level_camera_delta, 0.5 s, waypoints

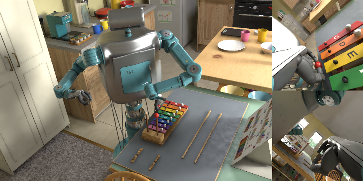R -366 918 1315, 67 65 -36, 57 -76 -31, 11, tips 17 28 107, 18 65 108, 6 43 74. L 47 1065 1419, 0 100 0, -29 0 -96, 11, tips 17 -28 107, 18 -64 108, 7 -44 68. Base. Camera 1098, -5 54 84, 100 9 0

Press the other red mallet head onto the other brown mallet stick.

R500500500500500500501t500499500i500501500m500500500 L465412461500437500489t501490495i502512494m500500495 B500500500
